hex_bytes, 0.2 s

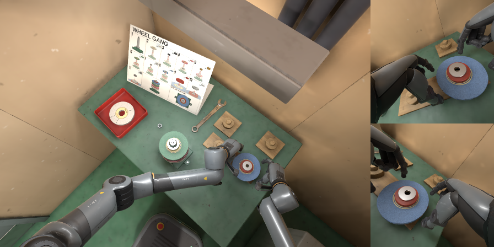R 317 1025 142, -21 97 9, 44 1 90, 48, tips 17 3 124, 27 90 125, 6 44 75, -13 40 67. L 195 1024 216, 16 98 -15, -58 -3 -81, 48, tips 17 -2 124, 27 -90 125, 6 -44 75, -13 -40 67. Base. Camera 1076, -2 94 34, 100 2 0

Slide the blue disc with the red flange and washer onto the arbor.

7FF7FD8678008008007FC80080080080080080080080080080080080081A7EE8628008008007F6800800800800800800800800800800800800800800800
